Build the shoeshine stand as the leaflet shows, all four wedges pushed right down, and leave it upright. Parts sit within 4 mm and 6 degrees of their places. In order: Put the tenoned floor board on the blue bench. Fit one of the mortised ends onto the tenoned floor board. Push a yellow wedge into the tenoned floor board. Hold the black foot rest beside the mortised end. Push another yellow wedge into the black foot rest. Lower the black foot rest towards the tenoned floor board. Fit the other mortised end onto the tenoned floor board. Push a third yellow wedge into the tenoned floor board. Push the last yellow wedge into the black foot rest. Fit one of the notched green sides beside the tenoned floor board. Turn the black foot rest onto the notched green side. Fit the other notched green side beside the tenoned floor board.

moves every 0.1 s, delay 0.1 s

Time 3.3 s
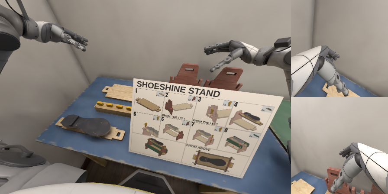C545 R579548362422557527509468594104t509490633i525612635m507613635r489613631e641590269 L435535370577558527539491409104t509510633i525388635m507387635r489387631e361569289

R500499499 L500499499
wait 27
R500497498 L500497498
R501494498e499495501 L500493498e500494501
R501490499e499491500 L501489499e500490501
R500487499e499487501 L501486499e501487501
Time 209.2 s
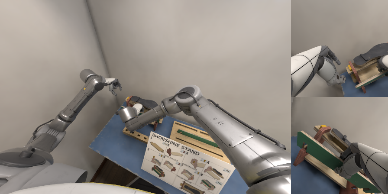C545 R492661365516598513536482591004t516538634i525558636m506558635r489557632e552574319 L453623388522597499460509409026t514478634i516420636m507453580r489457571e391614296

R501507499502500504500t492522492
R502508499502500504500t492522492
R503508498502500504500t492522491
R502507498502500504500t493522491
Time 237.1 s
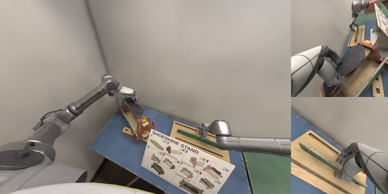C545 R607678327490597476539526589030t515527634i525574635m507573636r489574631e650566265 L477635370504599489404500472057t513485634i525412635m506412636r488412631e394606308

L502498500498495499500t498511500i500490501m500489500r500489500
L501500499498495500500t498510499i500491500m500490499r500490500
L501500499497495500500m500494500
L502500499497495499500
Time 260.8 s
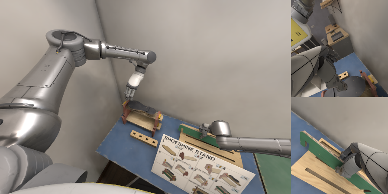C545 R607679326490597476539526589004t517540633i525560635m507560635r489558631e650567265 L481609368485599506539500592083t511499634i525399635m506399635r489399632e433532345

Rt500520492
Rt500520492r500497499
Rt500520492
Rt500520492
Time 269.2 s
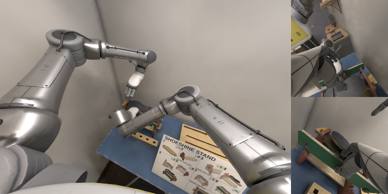C545 R485656350515599506536489592004t517539633i525559635m506559635r490558631e550574319 L482608368485599506539500592083t511499634i525399635m506399635r489399632e434532344

Rt496520492
R503499499t496520492
R504500499t496520492
Rt496520492
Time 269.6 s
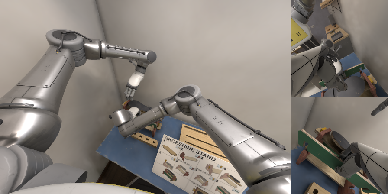C545 R486656351515599506536489592004t517539633i525559635m506559635r490558631e551574319 L482608368485599506539500592083t511499634i525399635m506399635r489399632e434532344

Rt496520492
Rt496520492
Rt496520492
Rt496520492
Rt496520492
R501499499t496520492
R500503500501501498500t496520492e497507497
R499506500501501497500t496520492e494513495
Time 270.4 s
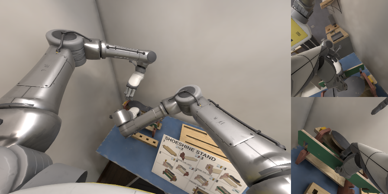C545 R486657351515599506537489592004t517539633i525559635m506559635r490558631e551574319 L482608368485599506539500592083t511499634i525399635m506399635r489399632e434532344

R499506499t496520492e497514495
R500505499500500500500t496520492e502513496
R502504499498500501500t496520492e505512497
R502502499497500502500t496520492e506509498
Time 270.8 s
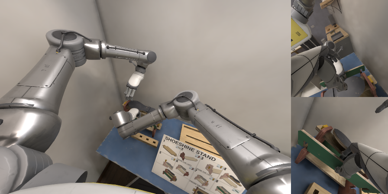C545 R486660351517598505537489592004t517539633i525559635m506559635r490558631e551581317 L482609368485599506539500592083t511499634i525399635m506399635r489399632e434532344

R503500498497500502500t496520492e506505499
R504500498t496520492
R504500497498500501500t496520492
R504501497t496520492
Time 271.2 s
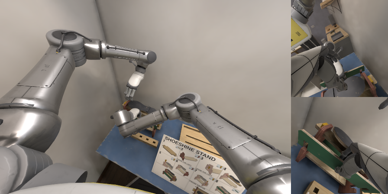C545 R487661351515599502537493592004t517539633i525559635m506559635r490558631e552582316 L482609368485599506539500592083t511499634i525399635m506399635r489399632e434532344

R502504498502500501500t496520492
R501507498505500502500t496520492
R502508497506500503500t496520492
R503508497506500503500t496520492e505514495
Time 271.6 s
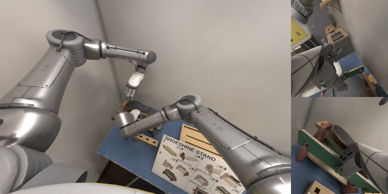C545 R487664350513599505538490592004t517539633i525559635m506559635r490558631e554584316 L482609368485599506539500592083t511499634i525399635m506399635r489399632e434532344

R502507498504500502500t496520492e505513495
R502507498502500502500t496520492e503508497
R502508498501500502500t495520492
R502508498501500502500t495520492
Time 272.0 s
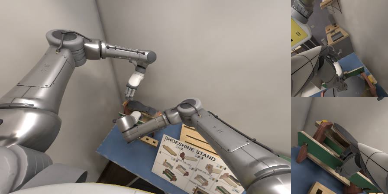C545 R488667351510599510538487592004t517539633i525559635m506559635r490558631e555588314 L482609368485599506539500592083t511499634i525399635m506399635r489399632e434532345

R502508498t495520492
Rt495520492i498487494
Rt495520492
Rt495520492
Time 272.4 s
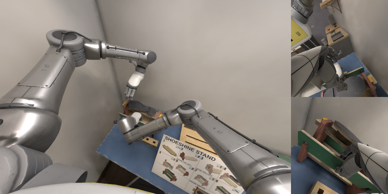C545 R488669350509599511538487592004t517539633i525559635m506559635r490558631e556590313 L482609368485599506539500592083t511499634i525399635m506399635r489399632e434532344

Rt495520492
Rt495520492
R500498498t495520492
R500497498t495520492
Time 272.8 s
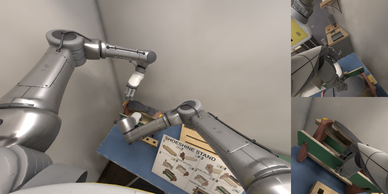C545 R488669350509599511538487592004t517539633i525559635m506559635r490558631e556590313 L482608368485599506539500592083t511499634i525399635m506399635r489399632e434532344

Rt495520492
Rt495520492
Rt495520492
Rt495520492
Rt495520492
Rt495520492
Rt495520492
Rt495520492
Rt495520492
Rt495520492i498488495
Rt495520492
Rt495520492
Rt495520492
Rt495520492
Rt495520492
Rt495520492
Rt495520492
Rt495520492
Rt495520492
Rt495520492
Rt495520492
Rt495520492
Rt495520492
Rt495520492
Rt495520492
Rt495520492
Rt495520492
R501500499500500501500t495520492
R501502499499500503500t495520492
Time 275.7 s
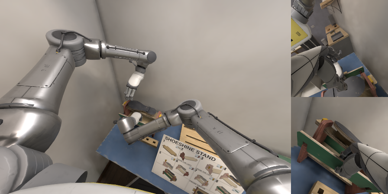C545 R488669350508599511538487592004t517539633i525559635m506559635r490558631e556590313 L482609368485599506539500592083t511499634i525399635m506399635r489399632e434532344

R501503499498500504500t495520492
R502504500497500504500t495520492
R502505500498500504500t495520492
R501506500500501502500t495520492
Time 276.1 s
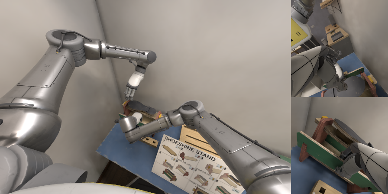C545 R488671350503600507539492592004t517539633i525559635m506559635r490558631e558591313 L482609368485599506539500592083t511499634i525399635m506399635r489399632e434532345

R501505500503500500500t495520492
R501503501505500498500t495520492
R502502502505500498500t495520492
R502502503t495520492
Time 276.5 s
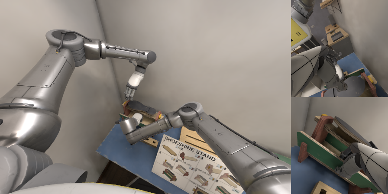C545 R488673351504599512539488591004t517539633i525559635m506559635r490558631e558593312 L482609368485599506539500592083t511499634i525399635m506399635r489399632e434532344

R503502503t495520492
R503501503t495520492
R503501503499500501500t495520492
R502500502t495520492
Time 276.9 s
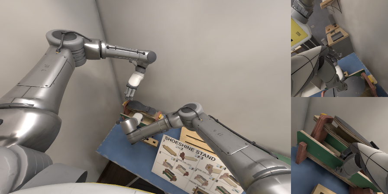C545 R489675353504599512539487591004t517539633i525559635m506559635r490558631e558594312 L482609368485599506539500592083t511499634i525399635m506399635r489399632e434532344

R502500501t495520492
R501500499498500500500t495520492
R500501498497500501500t495520492
R500501497t495520492e500498501
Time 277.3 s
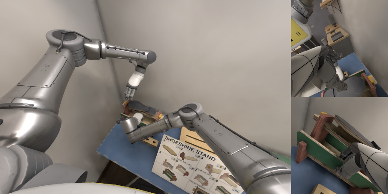C545 R489675353504599511539489591004t517539633i525559635m506559635r490558631e558594312 L482609368485599507539500592083t511499634i525399635m506399635r489399632e434532345

R500501497498500502500t495520492e500498501
R500502498496500502500t495520492
R501504499495500502500t495520492
R501505499495500503500t495520493
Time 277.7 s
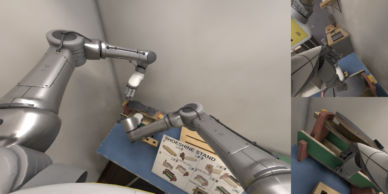C545 R489677353501600505539495592004t517539633i525559635m506559635r490559631e559594312 L482609368485599506539500592083t511499634i525399635m506399635r489399632e434532344

R502506500495500503500t495520493r499496498
R502507500496500502500t495519493
R502507501497500501500t495519493
R502507501t495519493
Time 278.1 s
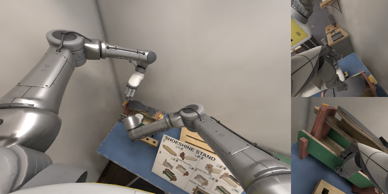C545 R489680353499600501539500592004t517540633i526560635m506560635r489559631e560595312 L482609369485599507539500592083t511499634i525399635m506399635r489399632e434532345

R502506500t495519493
Rt495519493
Rt495520492m500495497
Rt495520493
